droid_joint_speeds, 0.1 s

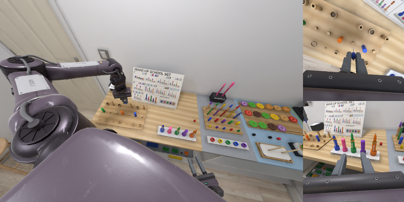R joints 24 63 -113 114 55 9 -144, 302 -102 143, 71 67 -22, 69 -73 0, 33. L joints 92 85 -111 105 -71 -5 -29, 375 442 180, 0 0 -100, 68 -73 0, 10. Torso joints 883. Base. Head 34 53. Camera 115 43 766, 50 33 -80, 55 -83 0

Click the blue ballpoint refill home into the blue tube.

[-0.02, -0.03, 0.00, -0.05, 0.01, 0.01, 0.02, 0.70, 0.06, -0.37, -0.05, 0.42, -0.03, -0.12, 0.77, 1.00, 0.013, 0.000, 0.000, 0.00, 0.00, 0.00]
